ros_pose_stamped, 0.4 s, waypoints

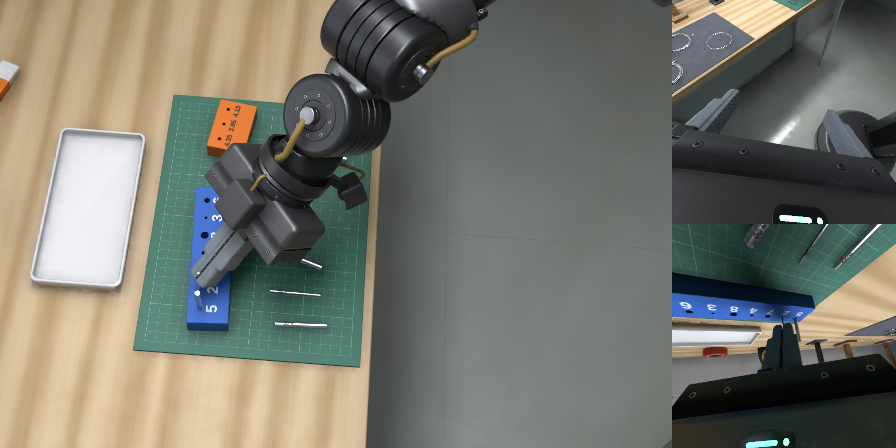R 511 -676 49, 66 -9 -74, 13 99 0, 1. L 530 79 189, -2 -83 -56, -96 17 -20, 110. Camera 765 -274 1015, -35 -33 -88, -75 66 5
right_pose: {position: {x: 0.5113, y: -0.6760, z: 0.0488}, orientation: {x: 0.062, y: 0.931, z: -0.023, w: 0.358}}
right_gripper: {position: 0.0008}
left_pose: {position: {x: 0.5303, y: 0.0794, z: 0.1890}, orientation: {x: 0.531, y: -0.705, z: 0.366, w: 0.294}}
left_gripper: {position: 0.1100}

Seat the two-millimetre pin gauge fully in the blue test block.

right_pose: {position: {x: 0.5113, y: -0.6762, z: 0.0465}, orientation: {x: 0.062, y: 0.931, z: -0.023, w: 0.358}}
right_gripper: {position: 0.0075}
left_pose: {position: {x: 0.5301, y: 0.0796, z: 0.1890}, orientation: {x: 0.531, y: -0.705, z: 0.366, w: 0.294}}
